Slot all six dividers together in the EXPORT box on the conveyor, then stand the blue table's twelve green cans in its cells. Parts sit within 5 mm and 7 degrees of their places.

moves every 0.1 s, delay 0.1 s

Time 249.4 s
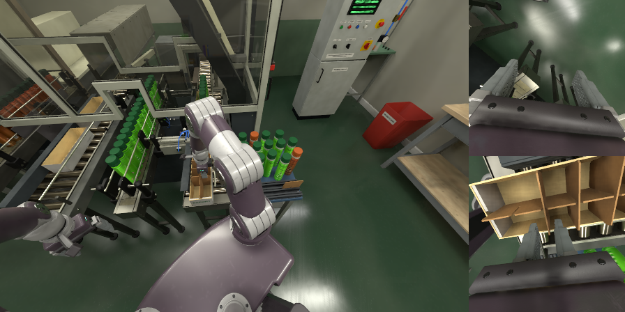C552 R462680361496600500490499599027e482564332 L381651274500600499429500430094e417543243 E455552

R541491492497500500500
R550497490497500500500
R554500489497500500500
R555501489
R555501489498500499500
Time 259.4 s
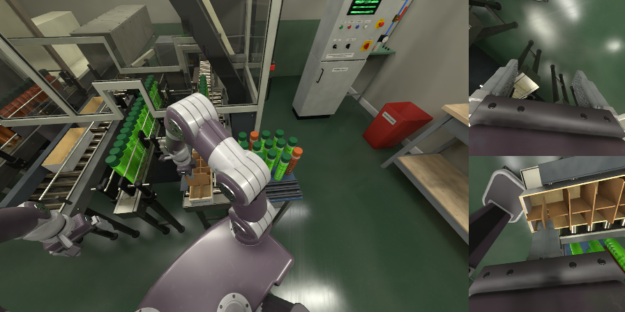C552 R449663346504600500490500600001e480552315 L381651274500600499429500430094e417543243 E455552

R502514499
R502516499
R501517499
R500518500
R501522499
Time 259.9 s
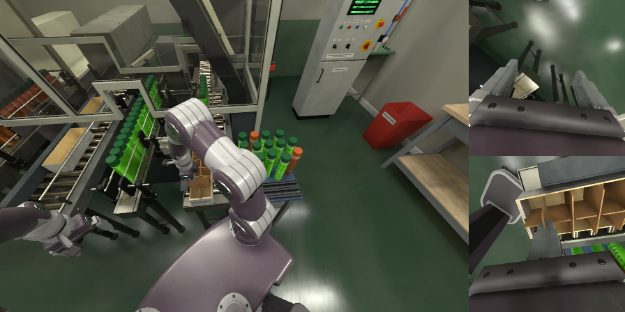C552 R449672346504600500490500599001e476557318 L381651274500600499429500430094e417543243 E455552

R501525499
R501526499
R501526499
R501522499
R501517500
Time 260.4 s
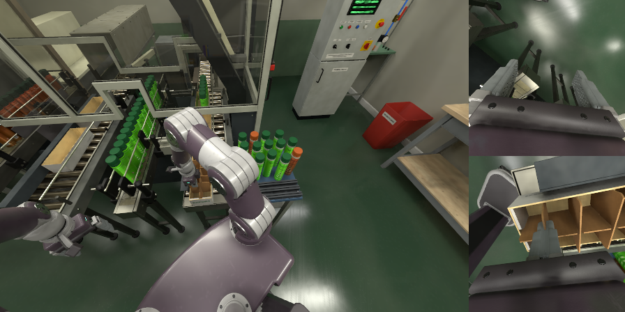C552 R449686346504600500490500599001e471566323 L381651274500600499429500430094e417543243 E455552

R501512499
R501508499
R501504499
hold
hold
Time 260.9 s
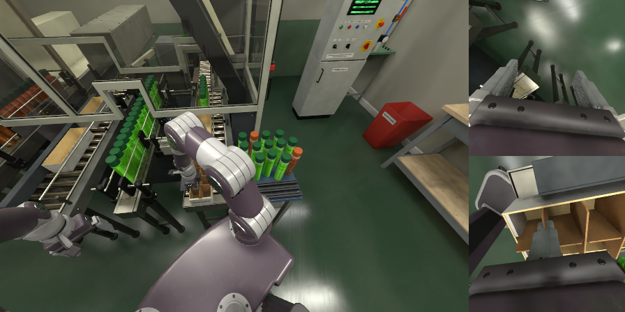C552 R449691346504600500490500599001e469571325 L381651274500600499429500430094e417543243 E455552

hold
R501500500500500499526
hold
hold
hold
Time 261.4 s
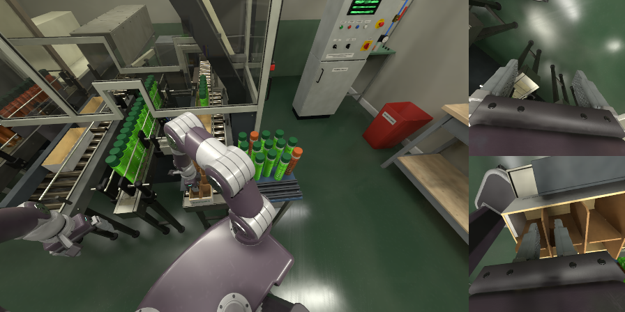C552 R450691346505600500490500599027e469571325 L381651274500600499429500430094e417543243 E455552

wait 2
R500497499 L501498499
R500492499e501494499 L501493499e499494501
R501485499e501487500 L501486499e499486501
R501479500e501480500 L501479499e499480501
R501474499e501476499 L501474499e501478499
